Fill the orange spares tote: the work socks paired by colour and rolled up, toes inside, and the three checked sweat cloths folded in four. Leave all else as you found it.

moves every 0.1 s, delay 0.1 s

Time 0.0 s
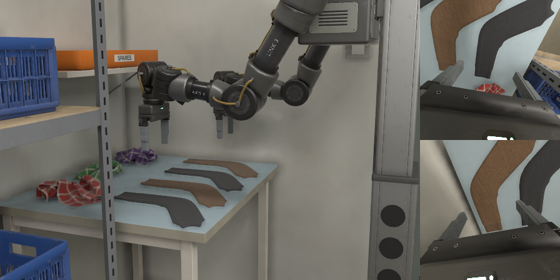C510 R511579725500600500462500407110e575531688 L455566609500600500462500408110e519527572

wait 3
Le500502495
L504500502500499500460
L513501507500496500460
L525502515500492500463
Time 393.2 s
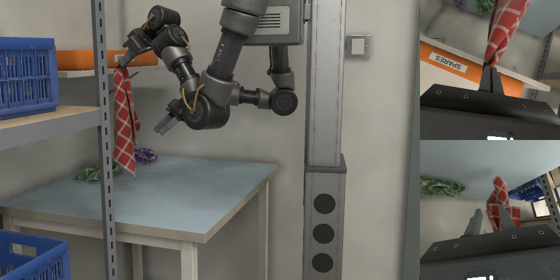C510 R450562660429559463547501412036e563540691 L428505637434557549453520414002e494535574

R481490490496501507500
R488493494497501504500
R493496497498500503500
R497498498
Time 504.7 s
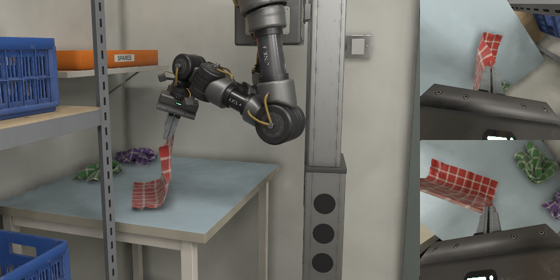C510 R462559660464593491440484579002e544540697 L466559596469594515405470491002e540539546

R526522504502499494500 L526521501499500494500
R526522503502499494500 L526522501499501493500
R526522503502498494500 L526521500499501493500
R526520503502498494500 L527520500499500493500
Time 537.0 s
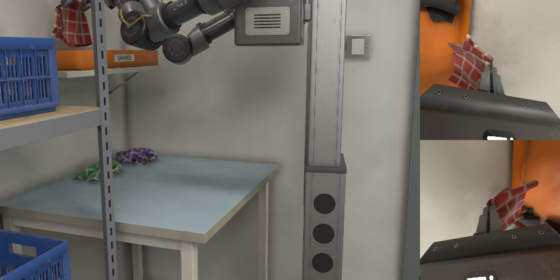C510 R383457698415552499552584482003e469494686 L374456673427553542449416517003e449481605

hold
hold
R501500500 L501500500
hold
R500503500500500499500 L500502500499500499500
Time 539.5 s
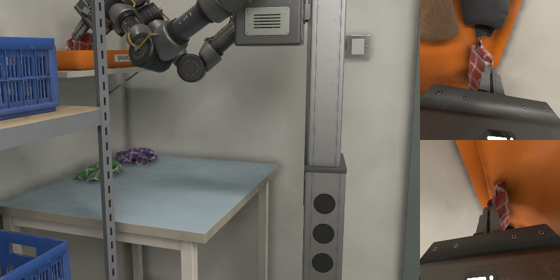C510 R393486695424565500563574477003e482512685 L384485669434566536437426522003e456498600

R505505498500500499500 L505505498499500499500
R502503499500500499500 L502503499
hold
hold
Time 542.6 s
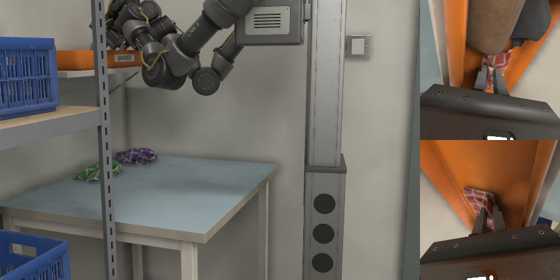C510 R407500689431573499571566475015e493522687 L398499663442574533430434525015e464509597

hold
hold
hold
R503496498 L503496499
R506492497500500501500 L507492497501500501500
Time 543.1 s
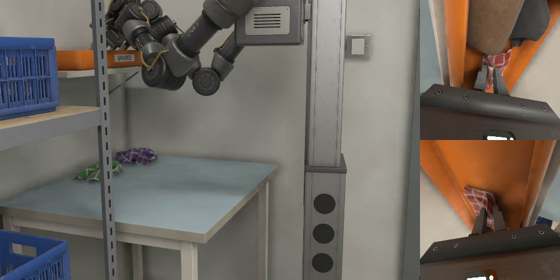C510 R408500689431572499570567475015e493522687 L398499663441574533430433525015e464509597

R510487496501500502500 L511486496501500502500
R514483495501500503500 L514484494501500503500
R515481494501500503500 L515481494501500503500
R515481494501500503500 L515482494501500503500
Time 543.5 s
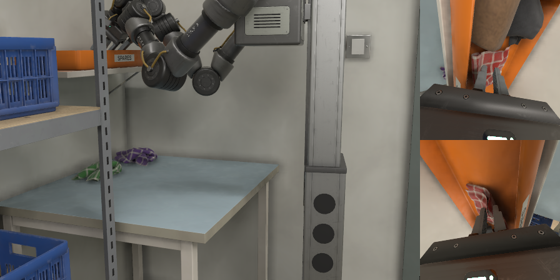C510 R411496687429571499569569476015e493522688 L402495661439572534432431524015e464510596

R512480495501500504500 L512480495502500504500
R509479496502499505500 L509479497502500504500e494496497
R504476497501499506500 L504476499502501505500
R500475499501499506500 L501475500503501505500
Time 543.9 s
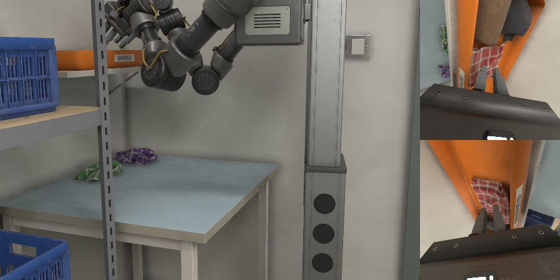C510 R416487685425566501564573478015e491520690 L407486659435568536436427522015e462509595

R499474500501499506500 L499475500503501506500
R499475500501499506500 L499475501503501506500
R499478500501499505500 L499478501503501505500
R499484500501499504500 L499484500502501503500
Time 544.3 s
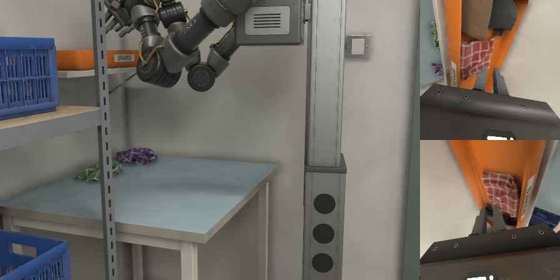C510 R416477685420560500558579479015e487517690 L407476660431561539442421520015e460506596

R499489500501499503500 L500490500501501502500
R500494500 L500494500
L500497501501500501500
L500499500
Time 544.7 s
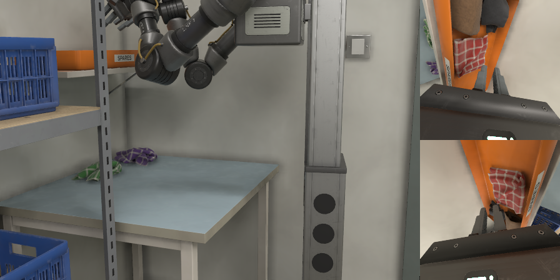C510 R416473685418557500556581481015e486516689 L407473660430559541444419520015e459505596

hold
hold
hold
R504501495496501502517 L504501494502500500521
R509503489492502503500 L507502486505500501500
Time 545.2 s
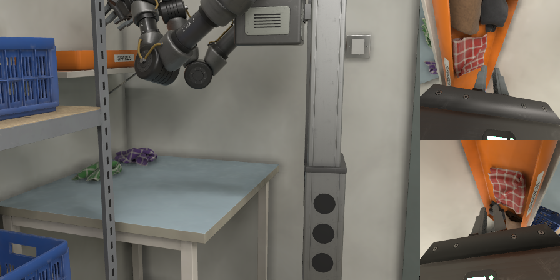C510 R416473685418557500556581481015e486516689 L407472660430558541445419519015e459505596

R517506481488504505500 L512504476509500501500
R522507475485505506500 L516505469511499501500
R524508473483505507500 L519506466512499501500
R523510474482505506500 L518507467512499501500
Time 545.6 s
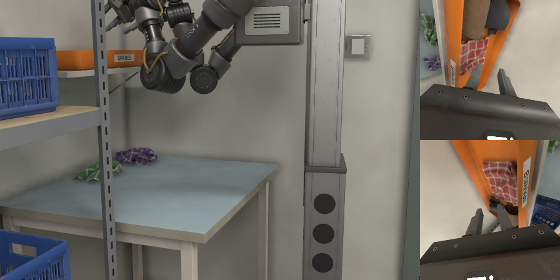C510 R422476678414551495549579464032e495523686 L412474650429552547445417509036e467516590

R520519478482506503500 L516517469510497498500
R516529482482506498500 L514528471508495494500
R512538485483506495500 L512538473506493491500
R511542486483507493500 L511542474504492490500
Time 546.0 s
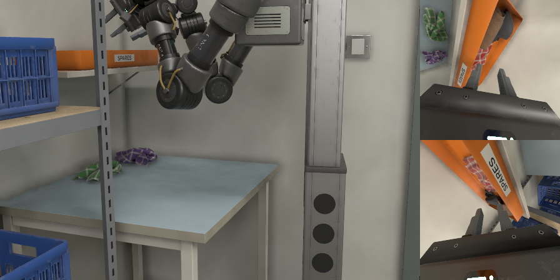C510 R429482670412546491543571444032e504529685 L417480640428548551443418497036e477524585

R511544487483507493500 L511544474503492490500
R511544488483507492500 L512544475504492490500
R510546489484507491500 L513545476504492489500
R508547490486508490500 L514546478504492488500
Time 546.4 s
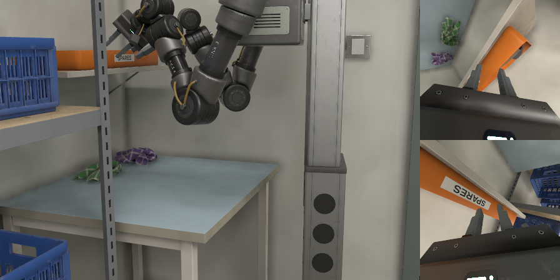C510 R433501664416553488542549424032e523537682 L422499628430555546433428484036e492535572

R506551493488509488500 L514548479503491487500
R504553495489509487500 L515549481503490486500
R504554496490509486500 L515550482502489485500
R504552495491508486500 L514548483503490485500
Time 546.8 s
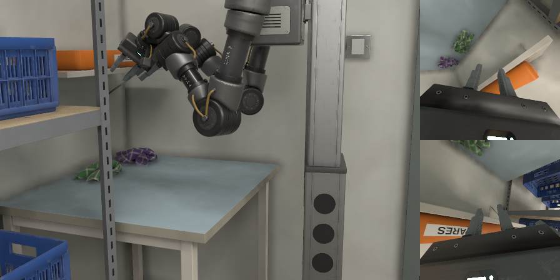C510 R436519662423562488539532414032e531539684 L427515621435563541425440474036e502539565

R504543497493507488500 L512541486502492488500
R503532497495505491500 L510530490502494491500
R503521499497503494500 L507519493501496494500
R501513499498502497500 L504511496501497496500
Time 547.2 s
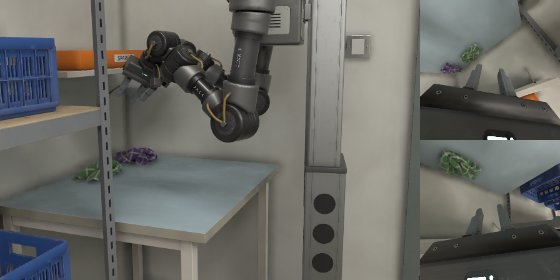C510 R437537660433573488534516407032e536540684 L433532615442573536419455462036e514541560

L501505498
hold
hold
hold
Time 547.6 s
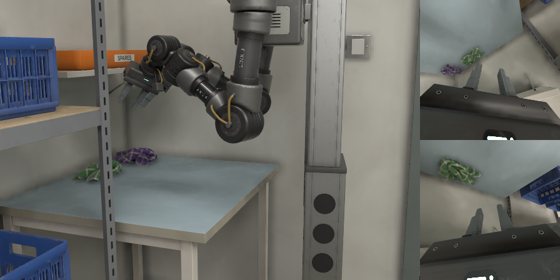C510 R437539660434574488533514407032e536540685 L433534614443574536419457461036e515541560

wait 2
R500502500 L500501501
R500506500e501506495 L500506501e499506499
R500513500e501514494 L500513500e499514500
R500520500e500521495 L500520499e499521500
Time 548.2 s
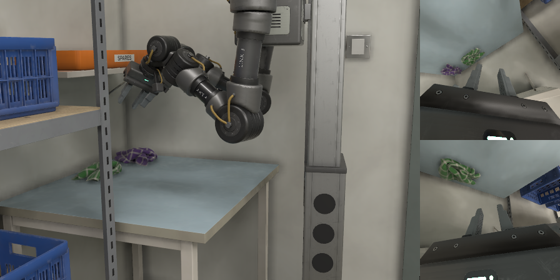C510 R437541660434574488533514407032e536542684 L433536615443574536419457461036e515543560

R500526500e501523502 L500525500e501523500
R500529500e502524506 L500529500e503524498
R501527500e501524504 L501527500e502524499
R501525500e501524501 L501525500e501524500
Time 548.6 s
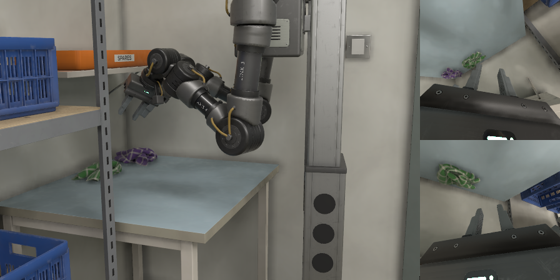C510 R437551660434574488533514407032e537552685 L433546614443574535419457461036e516552559

R500524500e500524499 L500524500e500524501
R500524500e500524498 L500524500e500524501
R500524500e500524499 L500524500e500524500
R500523500e500524499 L500523500e499524500
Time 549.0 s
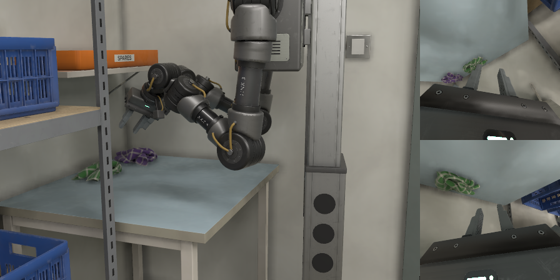C510 R437560660434574488533514407032e537561685 L433555614443574536419457461036e516562559

R500523500e500524500 L500524500e499524500
R500522500e500523499 L500522500e499523501
R500522500e500523500 L500522500e499523501
R500522500e500523499 L500522500e499523501
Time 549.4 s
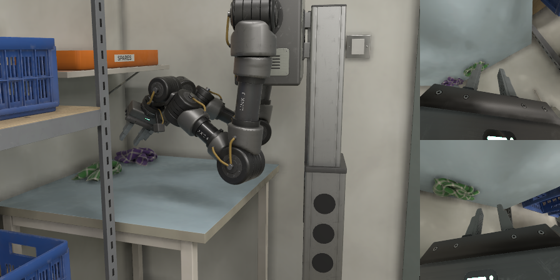C510 R437570660434574488533514407032e537570685 L433565614443574536419457461036e516571559

R500520500e499523497 L500520500e497523501
R500515500e498520494 L500514500e496520502
Re498511496 L500507500e497511502
Re499504499 Le499504501
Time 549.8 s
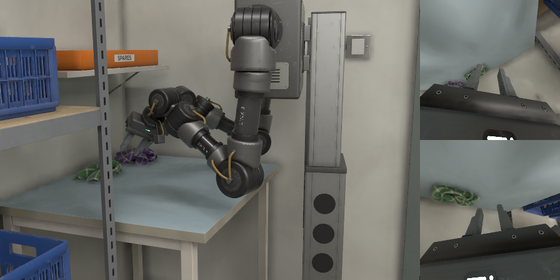C510 R437577660434574488533514407032e536578683 L433571615443574536419457461036e515579560

Re500499502
hold
hold
hold
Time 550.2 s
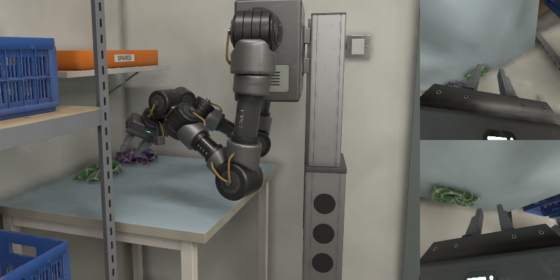C510 R437576660434574488533514407032e536578684 L433572615443574536419457461036e515578560

Re500501503
Re499500508
Re497500514
Re496499516
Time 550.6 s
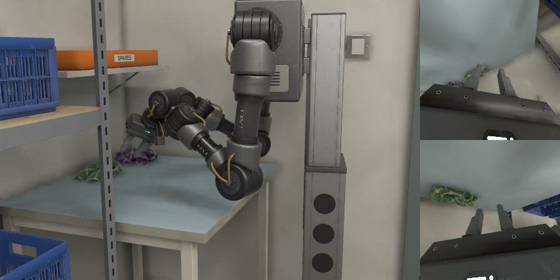C510 R437577660434574488533514407032e536578686 L433572614443574536419457461036e515578560

R499500500500500499500e495499515
R493502501500500497500e490498499
R484506503500500495500
R472510504501500491500
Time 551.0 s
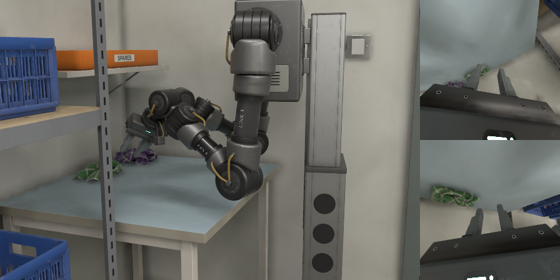C510 R436577661435575488534514407032e534577689 L433572615443574536419457461036e515578560

R463513506502500489500
R458514507502500487500
R457514508502500487500
R458514509502500486500
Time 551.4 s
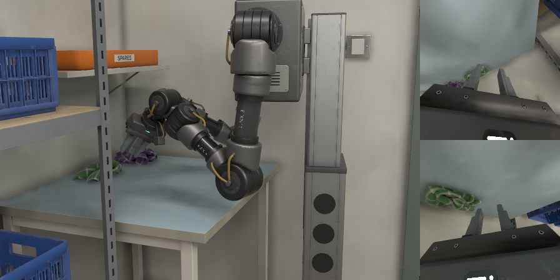C510 R421582663448585489536510407032e515572677 L433572614443574535419457461036e515578560

R459516511503500487500
R460517512503500487500
R461517512503500488500
R467514511502501489500
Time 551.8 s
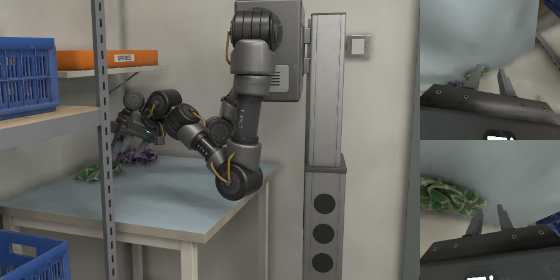C510 R405589667465593492538506408032e496561676 L433572614443574535419457461036e515578560

R475511508501501492500
R484506506501500495500
R491503503501500497500
R496501502
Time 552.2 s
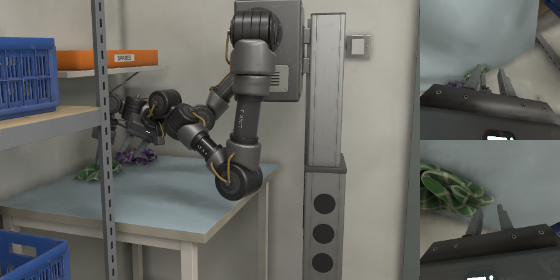C510 R396593670475597494538504408032e486553677 L433572614443574536419457461036e515578560

hold
hold
hold
R497503501500500500496
R494507502
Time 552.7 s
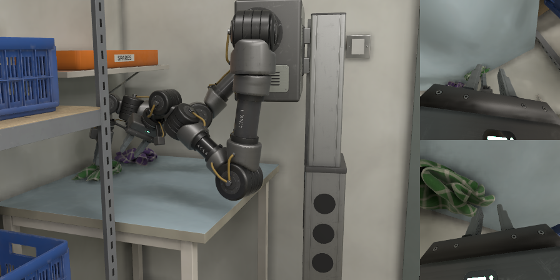C510 R395593670475597494538504407032e485552677 L433572614443574536419457461036e515578560

R490512503
R489515503500500499500
R489517503
R491518502501500498500
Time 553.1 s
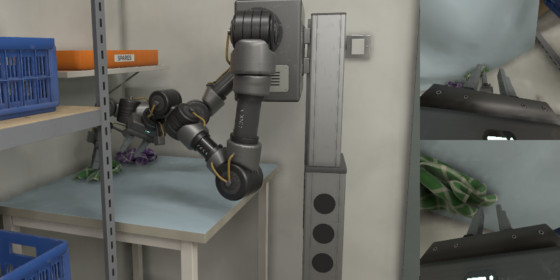C510 R392597671476597494538504407028e483550678 L433572615443574536419457461036e515578560

R494520501
R496520500
R499518499500500499500
R500513499
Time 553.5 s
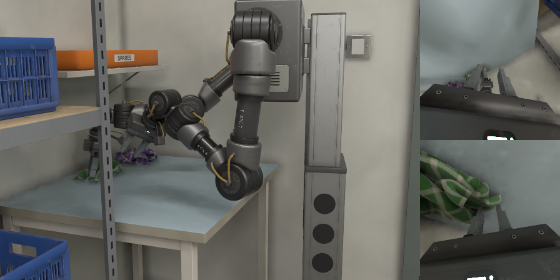C510 R389605672478597495538504407028e479545678 L433572614443574536419457461036e515578560

R500508500
R500505500
hold
hold
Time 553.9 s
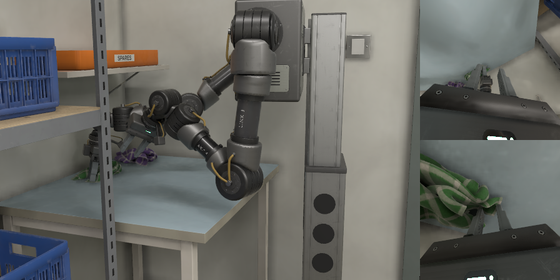C510 R389608671479598495538504408028e478544678 L433572614443574536419457461036e515578560

hold
hold
R500503500
hold
hold
R500503501500500500497
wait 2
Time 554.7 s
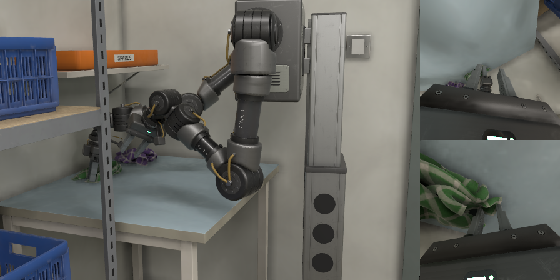C510 R389608671479598495538503408027e477544678 L433572614443574536419457461036e515578560

R501503500500500500497
hold
R501503500500500500497
hold
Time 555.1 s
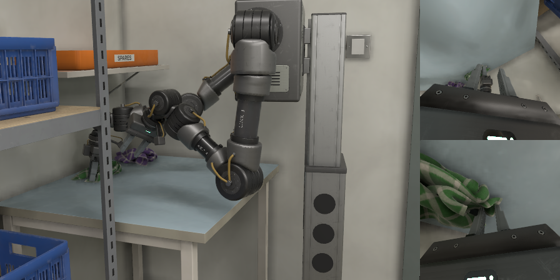C510 R389608671478598495538504408022e478544678 L433572614443574536419457461036e515578560

R501503500500500500497
hold
R501503501500500500497
hold
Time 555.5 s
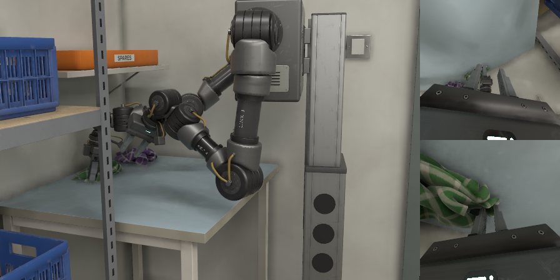C510 R389608671478597495538504408017e478544678 L433572614443574536419457461036e515578560

R500503500500500499497
hold
R501503500500500500497
hold
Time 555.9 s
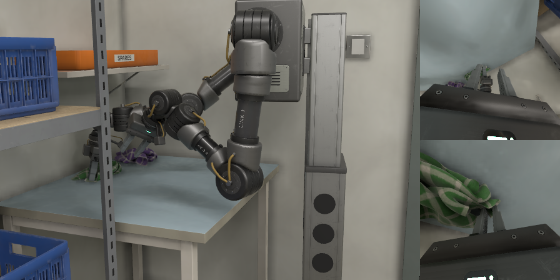C510 R389608671478598495538504408011e478544678 L433572614443574536419457461036e515578560

R501503501500500500497
hold
hold
hold
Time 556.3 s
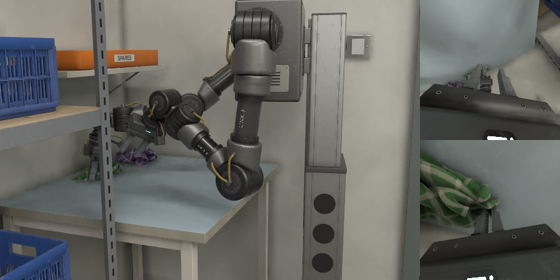C510 R389608671478597495538504408009e478544678 L433572614443574536419457461036e515578560

hold
R501502500
R501501500
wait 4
R500501500
hold
hold
R502497501499500501500
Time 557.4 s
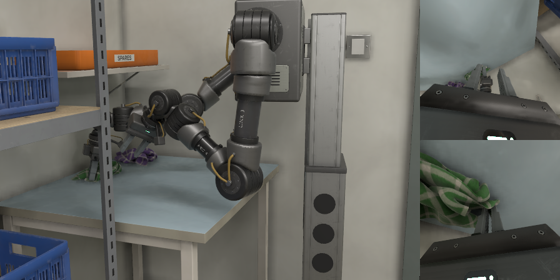C510 R389607671478597495538504408008e478544678 L433572614443574536419457461036e515578560

R503492501499500502500
R505485501499500504495
R506479501499500505500
R509478500499499507500
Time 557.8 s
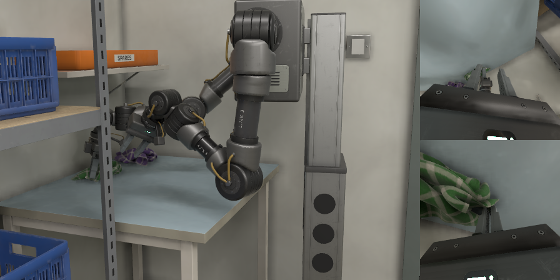C510 R390603672475597494538504408004e483550678 L433572615443574536419457461036e515579560

R511479499499497508500
R513480498500495509500
R512480499500495509500
R510484499500496508500
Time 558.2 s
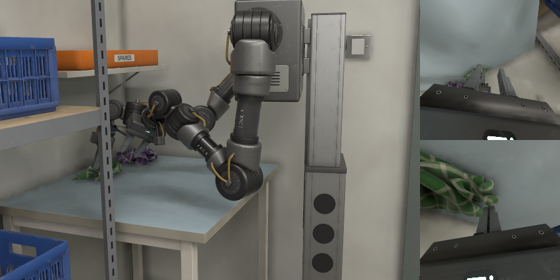C510 R394595671464593492541508409002e492558677 L433572615443574536419457461036e515578560

R508488499500497506500
R505493499
R503496499500499502500
hold
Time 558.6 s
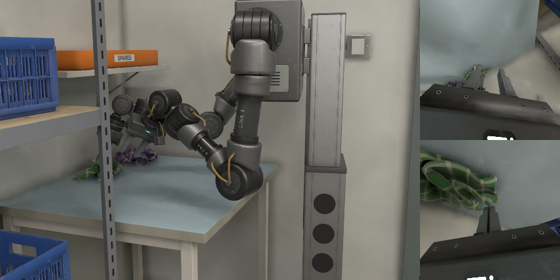C510 R397591671458590491544511411002e495561677 L433572615443574536419457461036e515578560

hold
hold
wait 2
Re498499506
hold
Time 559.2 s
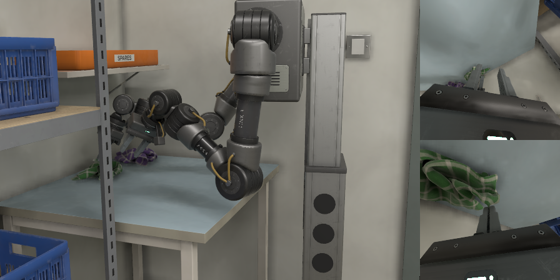C510 R397590671458590490544511411002e496561677 L433572614443574536419457461036e515578560

Re496498511
Re495497510
Re493496512
Re493495511
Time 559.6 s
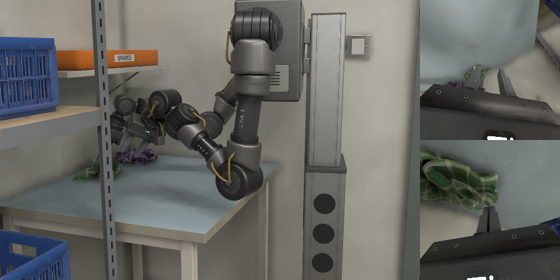C510 R397590671457590491544512411002e494560681 L433572615443574536419457461036e515578560

Re492494512
Re491493513
Re489492514
Re489491516
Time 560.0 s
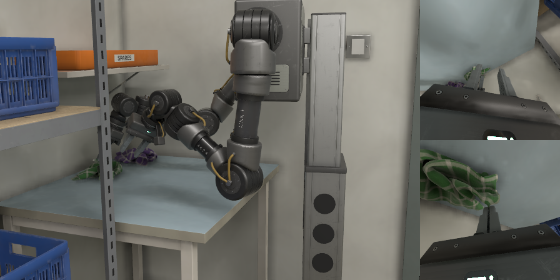C510 R397590671457590491544512411002e492558685 L433572614443574536419457461036e515578560

Re488489518
R500499500e488487520
Re488486521
Re488485523
